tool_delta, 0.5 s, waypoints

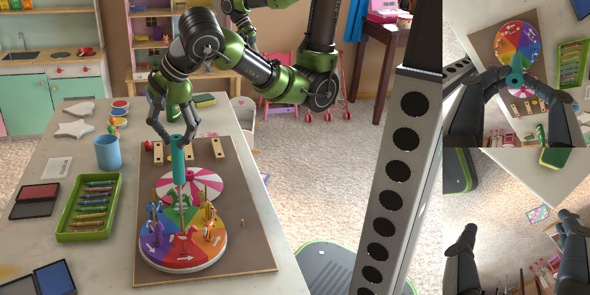R 97 531 1641, -1 100 1, -76 -2 65, 126, tips 0 -75 146, 12 74 147, -12 74 147. L -100 411 757, 3 100 0, -97 3 25, 16, tips 0 17 144, 12 -15 146, -12 -17 146. Base. Camera 707, 0 50 87, 100 0 0

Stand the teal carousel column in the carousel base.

R500500500 L500502585500500500485t500478490i500520491m500520492 B500500500
